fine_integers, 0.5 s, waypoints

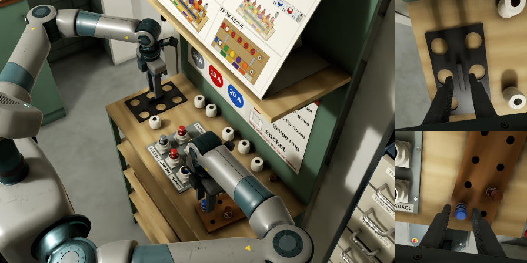R 470 -149 53, 0 0 -100, -5 -100 0, 40. L 599 324 55, 1 0 -100, -6 -100 0, 30. Base. Camera 54 -696 1202, 37 52 -77, 81 -59 -1
46955,-14928,5316,-31404,793,51,4026,59863,32356,5451,31383,-954,99,2967,0,0,0

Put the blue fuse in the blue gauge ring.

46949,-14957,4492,-31396,795,10,4026,59850,32359,5453,31390,-955,98,2967,13,14,5
